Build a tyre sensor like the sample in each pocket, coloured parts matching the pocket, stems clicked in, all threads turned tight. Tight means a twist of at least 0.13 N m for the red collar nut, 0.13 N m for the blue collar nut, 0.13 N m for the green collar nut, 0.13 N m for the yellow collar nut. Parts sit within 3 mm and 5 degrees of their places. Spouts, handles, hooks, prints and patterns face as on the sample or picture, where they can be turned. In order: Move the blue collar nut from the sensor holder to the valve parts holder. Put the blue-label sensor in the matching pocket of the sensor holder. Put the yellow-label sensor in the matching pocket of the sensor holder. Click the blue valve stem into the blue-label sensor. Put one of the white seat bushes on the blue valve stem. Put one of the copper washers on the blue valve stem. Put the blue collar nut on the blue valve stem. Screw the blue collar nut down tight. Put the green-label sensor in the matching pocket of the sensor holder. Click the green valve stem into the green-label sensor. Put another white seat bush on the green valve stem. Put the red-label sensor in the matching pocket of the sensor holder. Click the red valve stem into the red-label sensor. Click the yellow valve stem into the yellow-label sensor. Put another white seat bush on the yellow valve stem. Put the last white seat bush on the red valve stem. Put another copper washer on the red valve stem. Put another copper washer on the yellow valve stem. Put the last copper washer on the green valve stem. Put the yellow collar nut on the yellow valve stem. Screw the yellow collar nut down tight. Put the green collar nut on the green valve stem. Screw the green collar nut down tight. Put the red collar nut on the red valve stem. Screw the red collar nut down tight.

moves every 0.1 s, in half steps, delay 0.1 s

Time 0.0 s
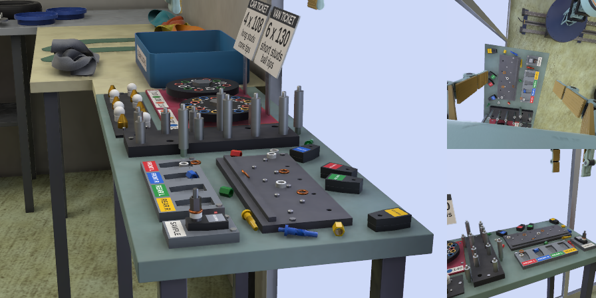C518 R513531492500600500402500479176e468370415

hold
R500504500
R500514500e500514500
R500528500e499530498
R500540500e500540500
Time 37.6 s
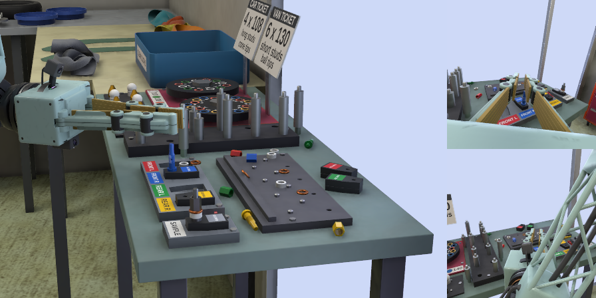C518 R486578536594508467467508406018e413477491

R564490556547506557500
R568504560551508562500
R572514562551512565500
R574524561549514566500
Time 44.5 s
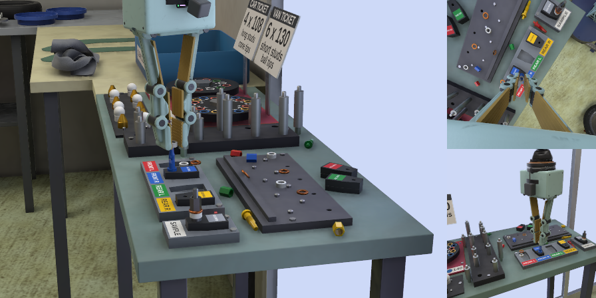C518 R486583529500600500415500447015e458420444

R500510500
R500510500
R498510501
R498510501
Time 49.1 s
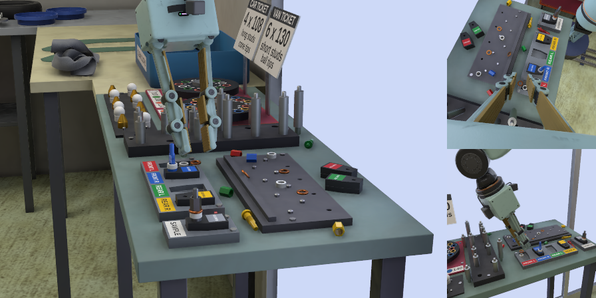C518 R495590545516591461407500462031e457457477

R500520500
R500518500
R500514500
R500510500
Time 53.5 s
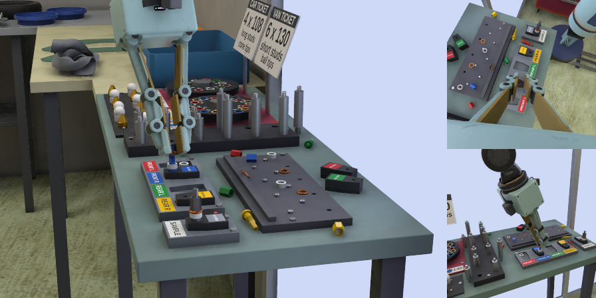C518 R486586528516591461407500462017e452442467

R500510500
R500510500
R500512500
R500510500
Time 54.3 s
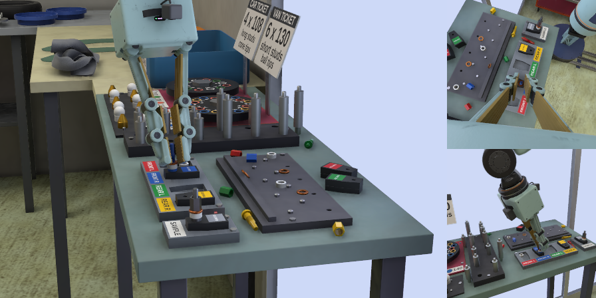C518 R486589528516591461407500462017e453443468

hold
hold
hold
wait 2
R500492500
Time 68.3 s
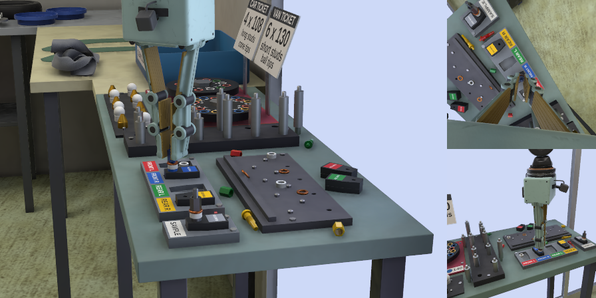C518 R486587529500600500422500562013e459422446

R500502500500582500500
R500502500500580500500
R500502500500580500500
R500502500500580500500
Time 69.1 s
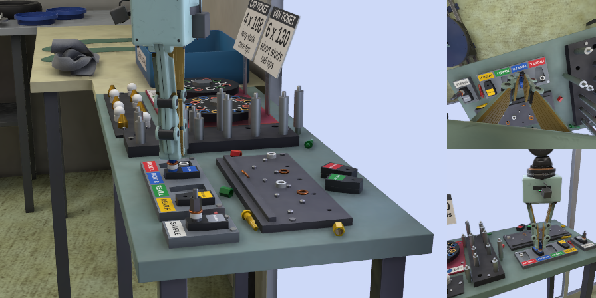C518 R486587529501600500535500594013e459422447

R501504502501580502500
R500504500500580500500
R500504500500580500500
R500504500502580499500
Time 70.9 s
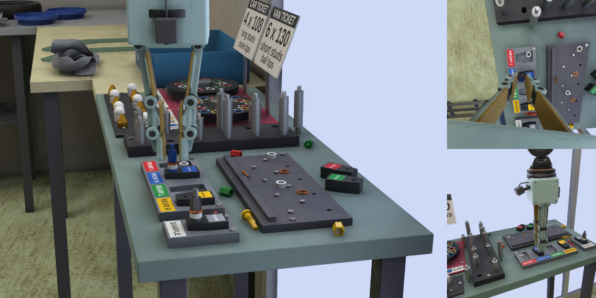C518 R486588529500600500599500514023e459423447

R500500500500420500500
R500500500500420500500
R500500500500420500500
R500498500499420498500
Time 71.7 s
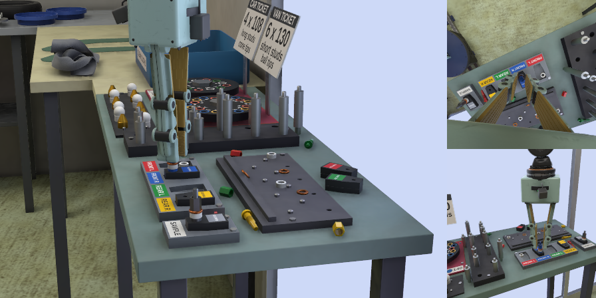C518 R486588529501600500519500598023e459423447

R500500500500420500500
R500500500500420500500
R500500500500422500500
R500498500500422500500
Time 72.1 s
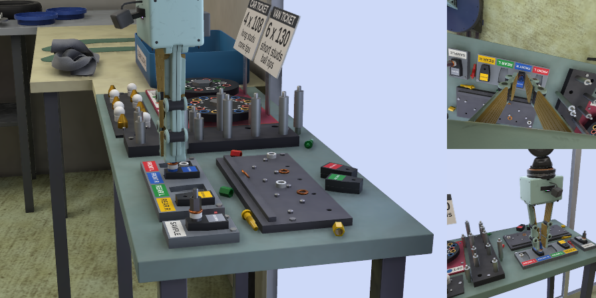C518 R486588529500600500465500594023e459422447

R500498500500420500500
R500500500499420498500
R500500500499420498500
R500500500500420500500
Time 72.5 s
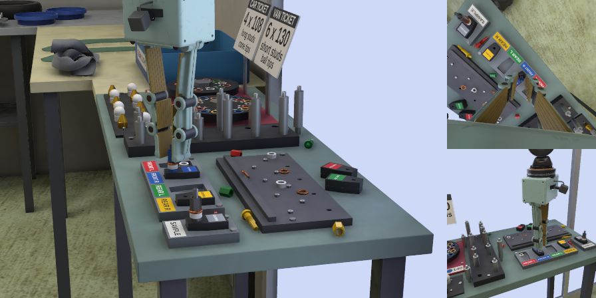C518 R486587529501600500413501550023e459422447

R500500500500422500500
R500500500500422500500
R500500500500420500500
R502500499499420498500
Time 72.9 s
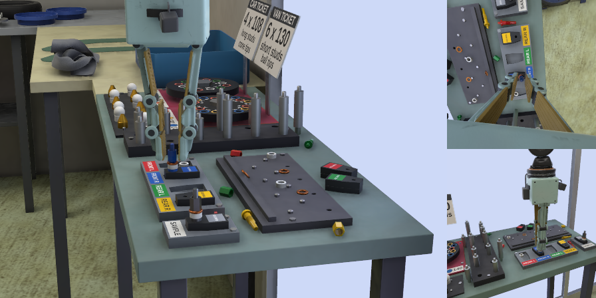C518 R486587529500600501400500490023e459422446

R500500500499422498500
R498500501500422500500
R500500500500420500500
R500500500500420500500
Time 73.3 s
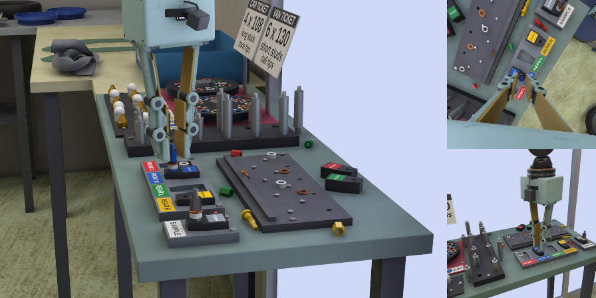C518 R486587529501600500424501435023e459422446

R500500500500420500500
R500500500500420500500
R500500500499422498500
R500498500499422498500
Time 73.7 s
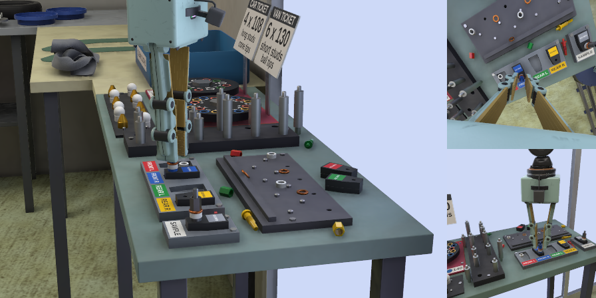C518 R486587529501600500476500403023e459422446

R500498500500420500500
R500500500500420500500
R500500500500426500487
R500500500500452500500
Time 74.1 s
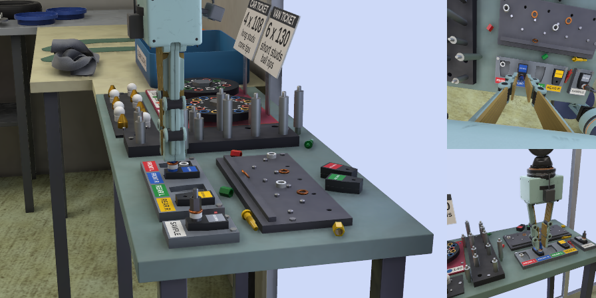C518 R486587529501600500529500404023e459422446

R502500499500480500500
hold
hold
hold
hold
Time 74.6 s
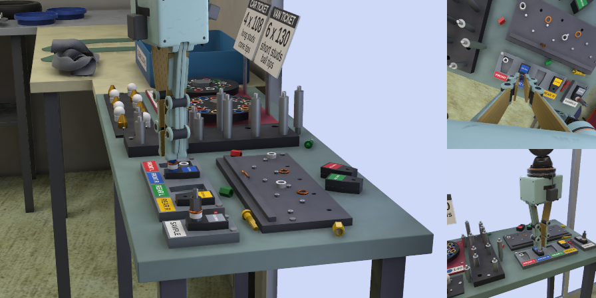C518 R486587529501600500544500410013e459422446

R500500500500534500500
R500500500500568500500
R500500500500580500500
R500502500500580500500
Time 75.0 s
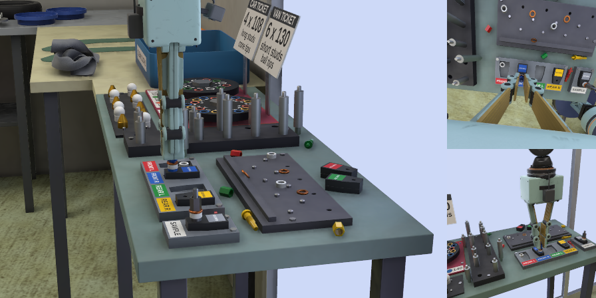C518 R486587529501600500511500401013e459422446

R500502500500580500500
R500502500500580500500
R500502500501578502500
R500502500501578502500
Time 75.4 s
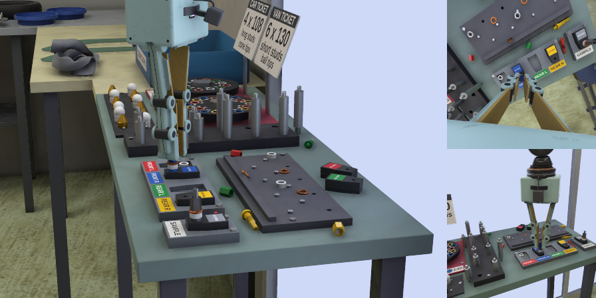C518 R486587529501600500445501417013e459422446

R500502500500580500500
R500502500500580500500
R500502500500580500500
R501502502501580502500
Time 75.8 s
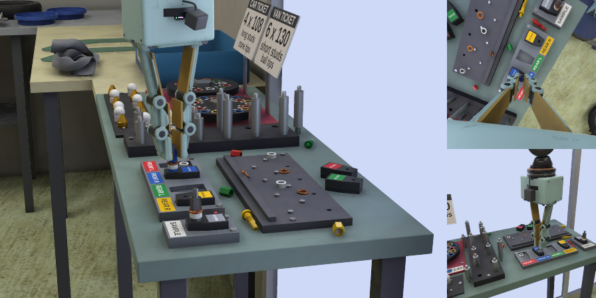C518 R486587529501600500407501464013e459422446

R501502502500580500500
R500502500500578500500
R500502500500578500500
R500502500501580502500
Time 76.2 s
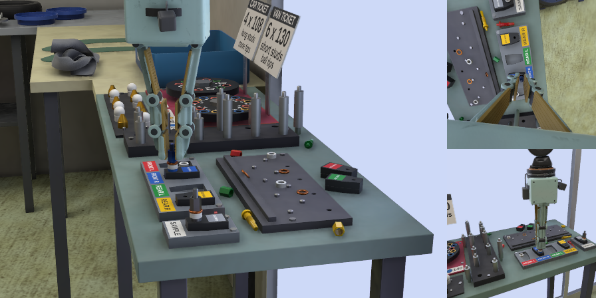C518 R486587529501600500403501525013e459422447

R501502502500580500500
R501502502500578500500
R501502502502578499500
R500502500502580499500
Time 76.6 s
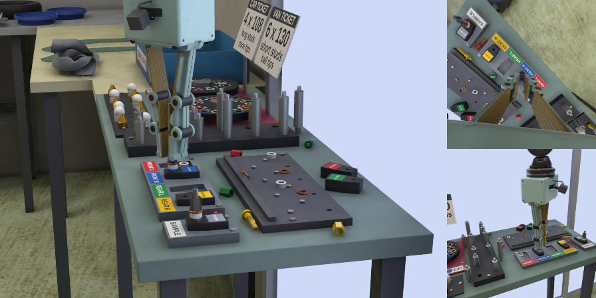C518 R486587529500600500435500576013e459422447

R500502500500580500500
R501502502500580500500
R501502502500580500500
R501502502502578499500
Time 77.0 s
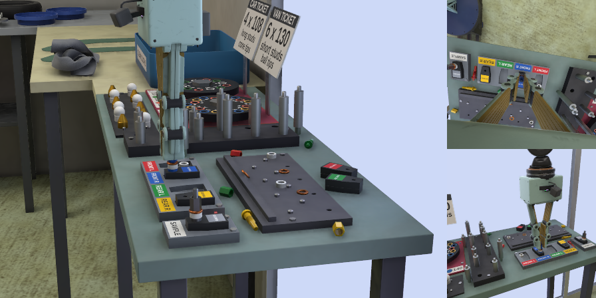C518 R486587529500600499484501599013e459423447

R500502500502578499500
R500502500502580499500
R501502502500580500500
R501502502500578500500
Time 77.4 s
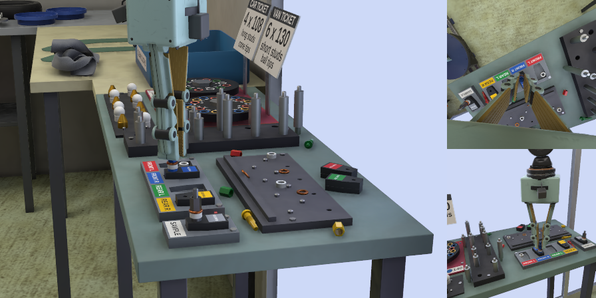C518 R486587529500600499551500586013e459423447

R500502500502580499500
R502502499502580499500
R502502499502578499500
R501502502500580500500
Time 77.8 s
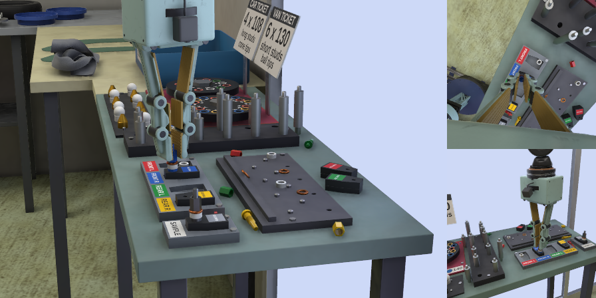C518 R486587529500600500588500548013e459422447

R500502500500580500500
R500502500500574500510
R500502500502548499500
R500502500502520499500
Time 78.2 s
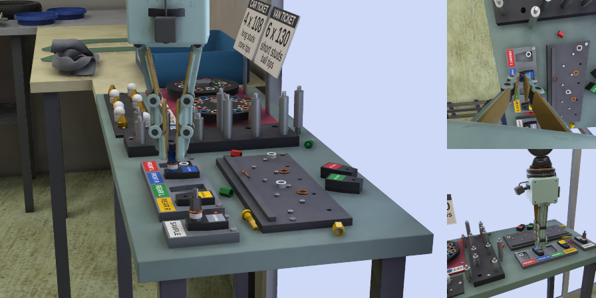C518 R486587529500600500600500490014e459422447

hold
hold
hold
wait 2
R500500500500466500500
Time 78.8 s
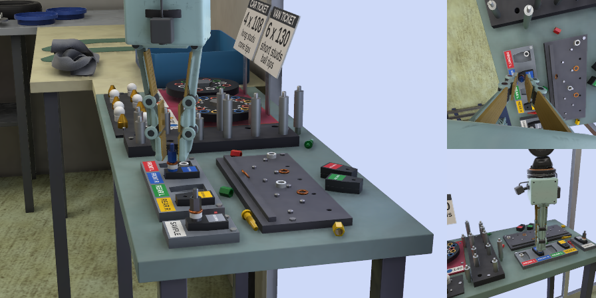C518 R486588529500600501599500488023e459422446

R500500500499432498500
R500500500499420498500
R500500500498420501500
R502500499498420501500
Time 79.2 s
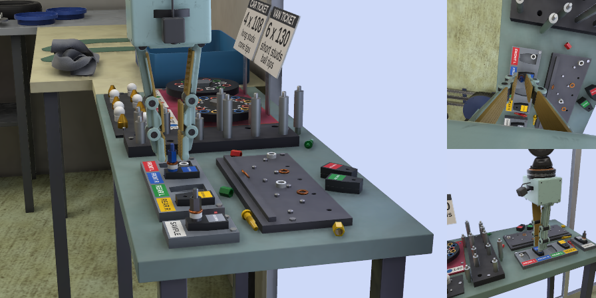C518 R486588529501600500593499537023e459423447

R501500502500420500500
R500500500500422500500
R500500500500422500500
R500500500500420500500
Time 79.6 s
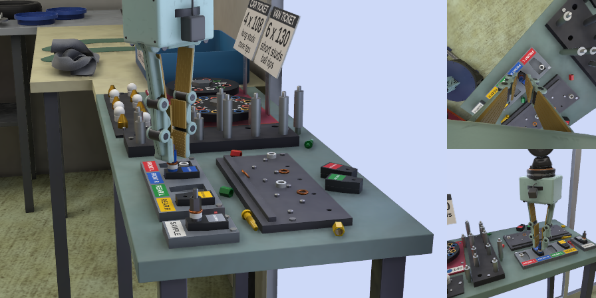C518 R486588529500600500555500584023e459423447

R500500500500420500500
R500500500500422500500
R500500500500422500500
R500500500500420500500
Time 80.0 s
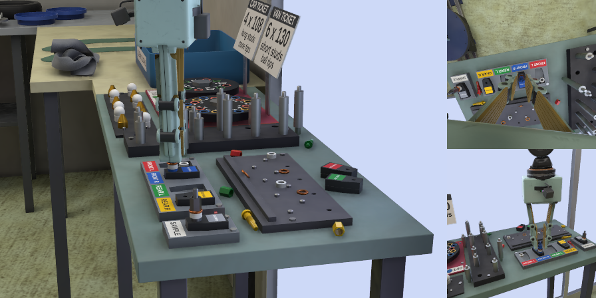C518 R486588529500600500496500600023e459422447

R500500500499420498500
R500498500499420498500
R500498500500420500500
R500500500500422500500
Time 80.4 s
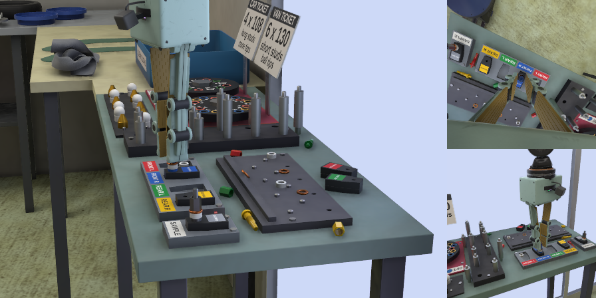C518 R486587529501600500445500583023e459422447

R500500500500422500500
R500500500500420500500
R500500500500420500500
R500500500500422500500
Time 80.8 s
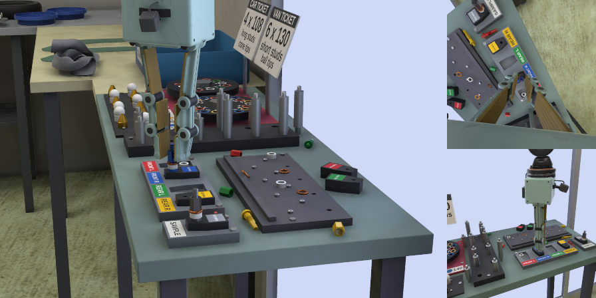C518 R486587529500600500404500529023e459422446

R500500500499422498500
R500500500499420498500
R500500500500420500500
R502500499500420500500
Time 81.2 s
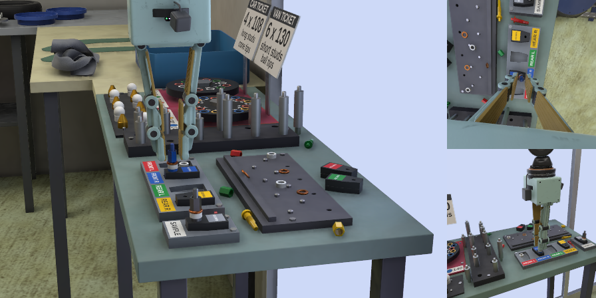C518 R486587529501600500405501468023e459422446

R500500500500420500500
R498500501500422500500
R500498500500422500500
R500500500499420498500
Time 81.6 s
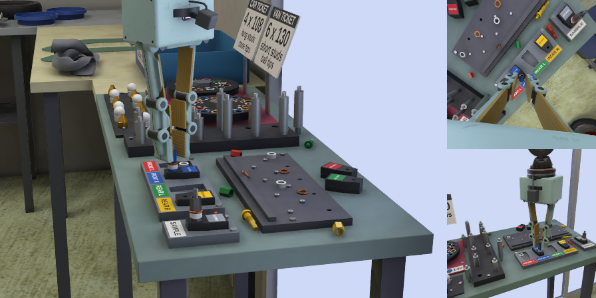C518 R486587529500600500441501419023e459422446

R500500500499420498500
R500500500500420500500
R502500499500422500500
R500500500500422500500
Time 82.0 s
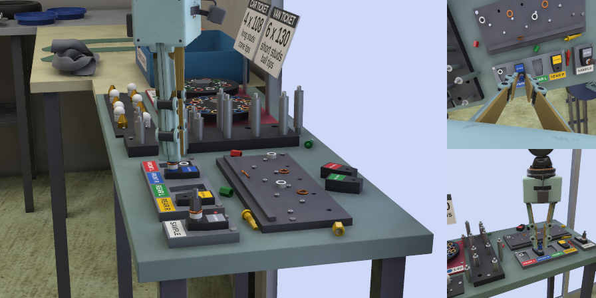C518 R486587529501600500499500400023e459422446

R500500500500426500487
R500498500500452500500
R500500500500480500500
hold
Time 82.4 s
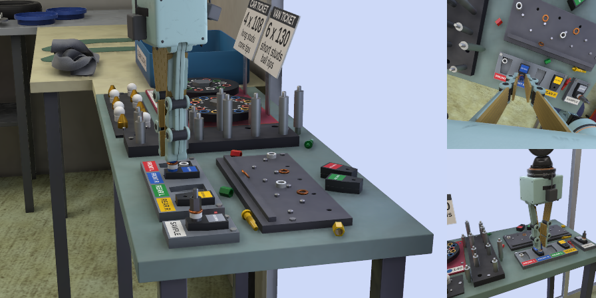C518 R486587529501600500543500410013e459422446

hold
R500500500500500500497
R500500500500500500497
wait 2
R500500500500534500500
